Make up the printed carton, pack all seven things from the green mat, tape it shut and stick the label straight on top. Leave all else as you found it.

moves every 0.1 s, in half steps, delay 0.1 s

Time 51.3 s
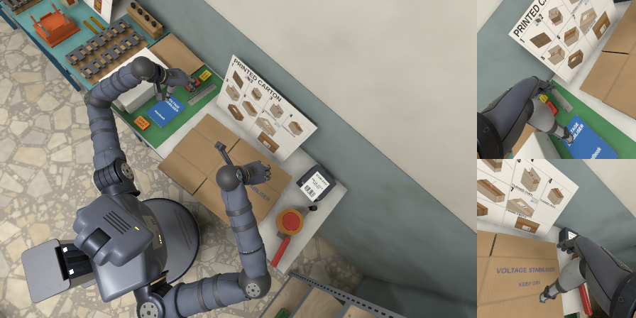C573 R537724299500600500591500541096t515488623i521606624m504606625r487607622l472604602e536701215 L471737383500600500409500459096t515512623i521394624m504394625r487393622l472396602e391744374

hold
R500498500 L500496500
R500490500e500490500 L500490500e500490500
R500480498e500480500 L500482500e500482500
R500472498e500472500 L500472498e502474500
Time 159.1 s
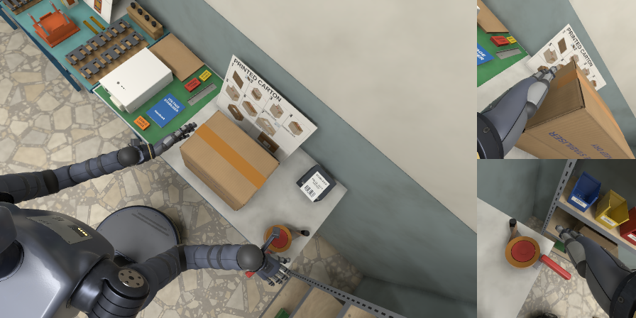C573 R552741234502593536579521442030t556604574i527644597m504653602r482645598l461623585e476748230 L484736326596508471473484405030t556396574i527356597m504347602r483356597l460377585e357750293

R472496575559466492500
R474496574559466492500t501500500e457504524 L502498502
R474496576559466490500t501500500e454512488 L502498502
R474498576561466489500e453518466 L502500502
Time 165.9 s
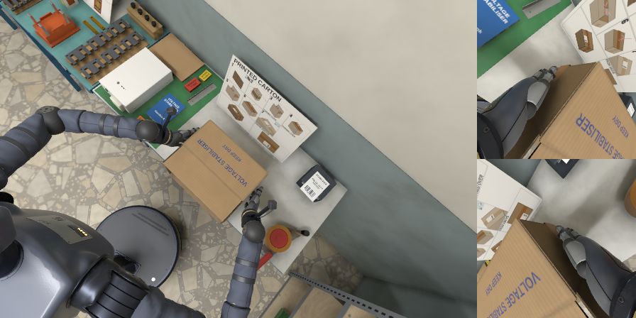C573 R531746290452533581571569514027t556604575i527644597m504648609r482645598l460624584e511712171 L491746328585533458492431429030t556396574i527357597m504346602r482355597l460377585e368716336

R483522480545502459500 L483520482545500459500t501500500
R483520482543502464500 L485518482541500460500t500501500
R484516486540500466500 L488516486537498462500t501500500
R487516492534500469500m500499500 L492516487534498469500t498499500e472584403
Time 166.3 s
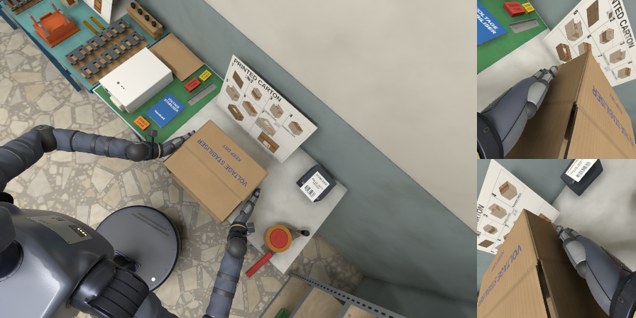C573 R528749287459520589585543530028t556604575i527644597m504650606r482645598l460624584e498719164 L488749324592520465476457413031t558397574i526357597m504346602r482355597l460377585e360729327

R489516495527502476500m500503496e564434507 L498516488529498476500e486574401
R492514499520502483500e547460516 L505514489520498481500t499500500
R489506508514502488500m500505494e510502513 L510510488512498488500
R482502513509500493500m500504495l500501499e491522509 L512506488507498493500t500500501
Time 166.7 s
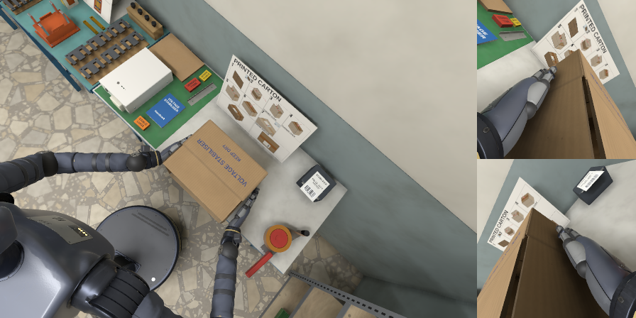C573 R526752286462510592591521535028t556604575i527644597m504650606r482645598l460624584e506709164 L488752321594510468471479407030t556396574i526357597m504346602r482355597l460377585e356743309

R482502515507500495500 L512504486505500493500m500503503
R484502512505498495500m501500499 L512504486505500493500m501503503
R487500510m502499500 L512502486t501500500m501503502r500501501l500499499
R489500510m502496503 Lt499500501m501502501
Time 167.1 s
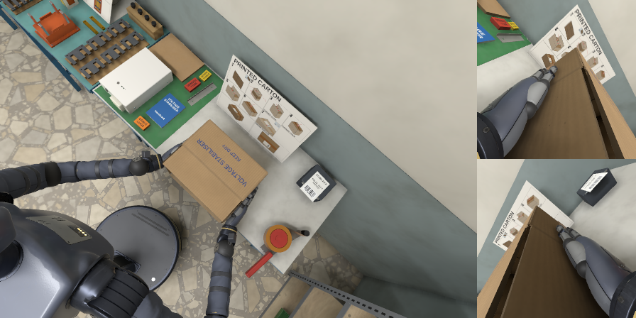C573 R524753288464508593592515535031t556604574i527645595m503655601r482646596l460625583e504714165 L489753320595508471473485405031t557396573i527355595m504345600r482354596l460376585e358748299

Ri499498502m502499500r500499502 Lt498500501i500502503m501502502r500502502l500499499
Rm502496503 Lt500501501m501502502
R491494511498496502500m502499499 L511492490496504501500t499501502m501501501r500503503
R491484511493496507500t499500501i499498502m502496503 L513480490491504505500t499501502i500503503m500502502
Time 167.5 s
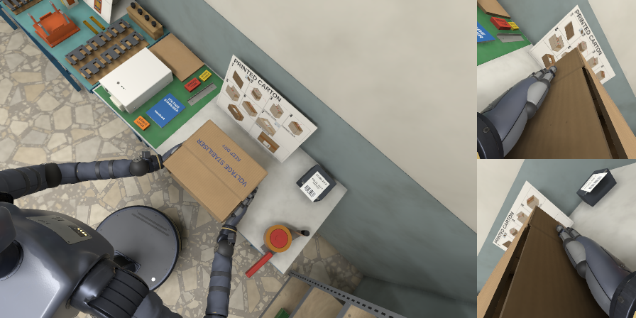C573 R524753288464508593593516534030t556604574i527644596m504654601r482646597l460625583e503715165 L489753320595508471473484405031t556396574i527355595m505345599r483354596l460376584e358747300

R484468512491492511500m502499498e458534490 L511470490487504510500m500504505r500503504
R484462512488494514500i500498502m503497501e426562494 L509466489486506512500t499500501i500503503m500505506r500503504l500501501
R489462510484496514500t501499502m503499498e429564510 L510464488484506514500t499500501i500503503l500501500
R493462511480496517500m502500497r501497503e460544520 L515462490480506519500m500503504r499504504l500501501
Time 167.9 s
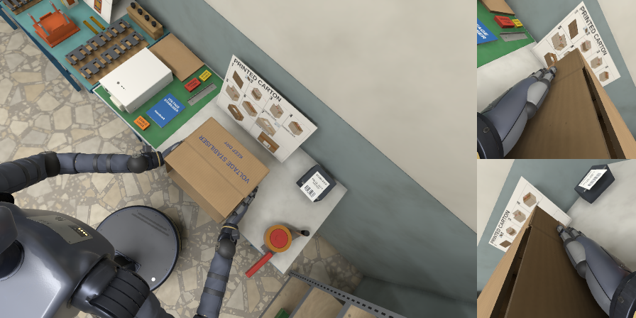C573 R524746289463513592590529532030t556605573i526645595m505654599r482647596l460625583e488726163 L489746321595513471476472407030t555396574i527356596m504346600r483354596l460376584e359741311

R496462513477496521500t499499502i500497504m501500498 L517460492477506521500i500503504r500504505l500501501
R500464514473496526500t498499502m500499502r501498502 L517462494471506524500t500501502i500503504m500503504e536440572
R500464516470496529500t500498502i500496505m499499504r501496503 L517462494468506529500m501504505r500504505l500501502
R499466518466496531500i500495505m498498504r501495504 L518462495466508531500r500503504
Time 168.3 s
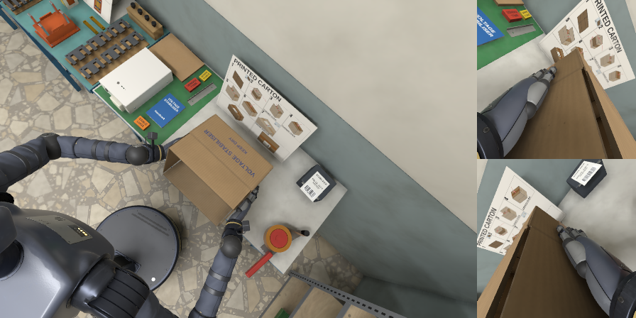C573 R525739290459523588583551525031t554604574i527645595m506655598r483647595l460625583e492728168 L491739323591524468484449416030t555396575i526356596m504346601r482354597l460376584e365730325

R501470518464496533500t499499502i500495505m498499503 L520468495464508531500t501501501
R501476518464494533500t500499502i499495505r500498502 L522474497464506531500r501503503
R501484520465494535500t501499502r500499501 L522480499464506531500t502501501r501504504
R503490520465496535500i499495506m499498503 L524486499464508529500i501503503l501501501e557450518
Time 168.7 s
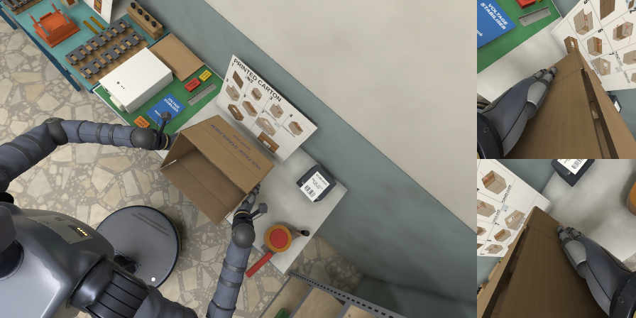C573 R528735292452535580567574508031t555604574i527644595m505655599r483646595l460625583e508719177 L493735325584536459499426432030t556396575i526356597m504346602r482355598l460377585e375719332

R503496520465496535500t500499502m499497504r500499502 L524492499462506530500t502501500m502504504r501504504l501501500
R503500522467496537500t501499502m499496505 L522494501462506530500t502501500i501503503r501503503
R503506522467496537500t502498502i500494507m499496505r500498503 L524500501461506528500t500501500r500503502l500501500
R503516522467494535500m499496505r500496505 L524510501463504527500t499500500r500503502l500502501
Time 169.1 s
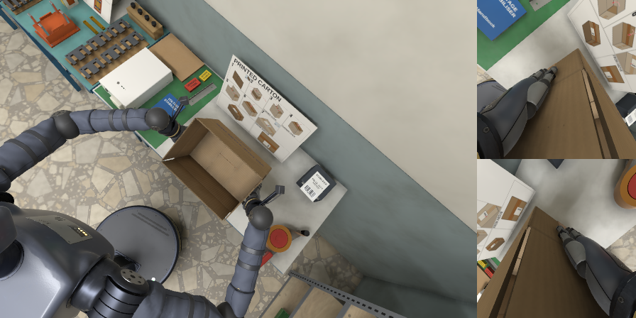C573 R530736295443542570547587485031t555604575i527644596m504655600r482646595l460625583e520713191 L496736328574544448519413454030t556397575i527357597m505347602r483355598l461377585e387710333

R503526522469496535500t502498501r500496505 L524520501463504525500m500504504r499503501
R501534522472496532500r500495506 L524528501463504523500r499502500l500501500e567462476
R499536522476496530500t501499501m499496505r500494507 L522532499469502521500r499501499l499500501e565456477
R497530521483498525500r500495506 L520526497476502514500i499503503m500504505r500503501e555462476
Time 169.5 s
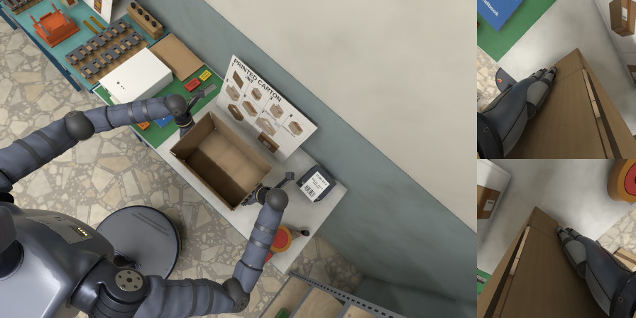C573 R533743298433545559528589465031t555603575i527643597m505654602r483645598l460625583e522713207 L499743331564545438538411475030t555396574i527356596m505346601r482355596l460378584e400702329

R494524515490498518500i499495506m499495505 L515520492483502508500m500505506e543474478
R490516512495498511500m499493507 L510512488488502504500m500505506e530484482
R489510510499500508500t501499500i499495505m499494506 L510506486l500502502e516492488
Rm499497502 Li500504504r500502503
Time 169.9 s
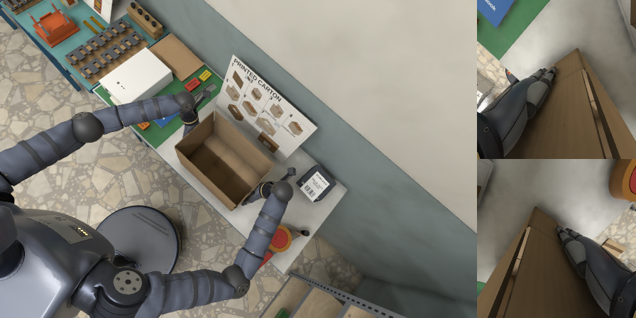C573 R534747299430545556523588458030t555603575i527643598m504653603r482644598l460625583e522714213 L499748332561545434544412481030t555396574i527356596m504346601r482356595l460377585e407697326

R487498510t501500500m499497502r500496504 Ll500502502
L510494486495500495500t501500500i500504505m501505506r500502504l500501501
Rm499496505 Li500503504
R491496505t501500500m500496505r500496504 L507492489i500504505l500500501
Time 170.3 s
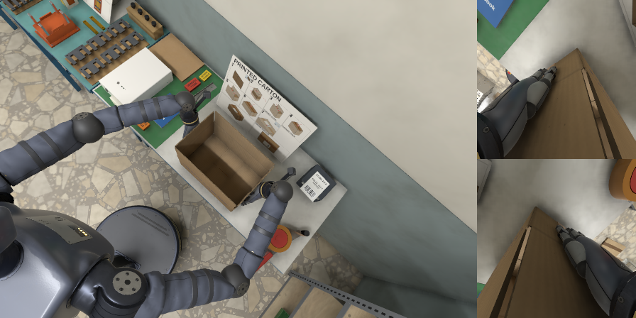C573 R534748299430545556522588458030t556604575i526643597m504653601r482644598l460625583e522714213 L499748332561545434544412481030t556396574i527356597m504346601r482355596l460378585e407697326

R500494500 L500490498i500504504m501504504r500503504
R509488493t502499500m500497503 L491486507r500503504l500501502e485492520
R518478485505500503500 L484476516497500494500m500504504r500503504l500500501e474482530
R520460481506502497500t498501500i500498502m500499501 L481458521503500495500m500503503r500500501l500500499e467474537
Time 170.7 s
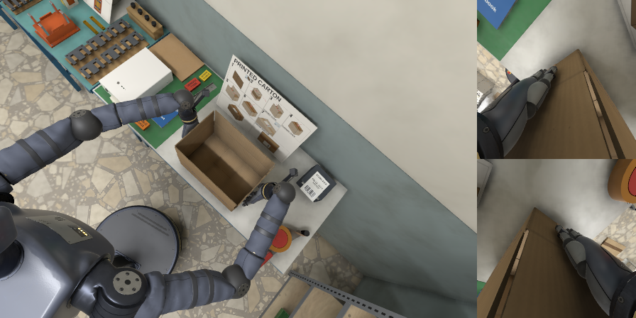C573 R536745297429543556521589459027t558603574i526639601m504650605r482641601l460625583e523713212 L498745333561543434542411482027t556396574i527360600m505350605r482358600l460378586e404695330

R512430486507502489500i501502498m500502498r500503497 L484430512509500495500t499500500i500498498m499498498r500498498e462458544
R503402492508500485500t498501500i501504496m501503497r500504496e522456473 L490402501515500494500i500497497m499497496r500497497l500501500e461446542
R495382497509500480500t501500500i500504496e525444474 L495382495521502491500i500497497m500497496l500501501e469440535
R492374497511500478500e525436478 L499374492523502491500m500498498l500497496e477436525
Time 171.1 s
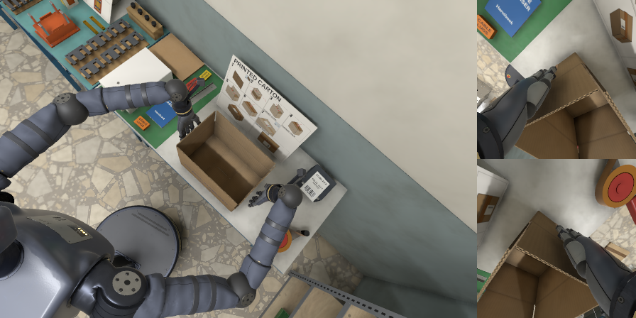C573 R538726295435547559531588464029t556604574i527642598m505653602r482644598l460625583e527704207 L495726335563547439538412471029t555396574i527357598m504348603r482355598l461381590e396685338

R490372499511500478500e522438487 L503372492523500491500e486432516
R484382504509500479500t499500500e520440497 L506382487521500491500e497434505
R474404516507500481500e516450510 L517404475522500495500
R463430527505500481500e511464521 L529430466520500497500l499498497
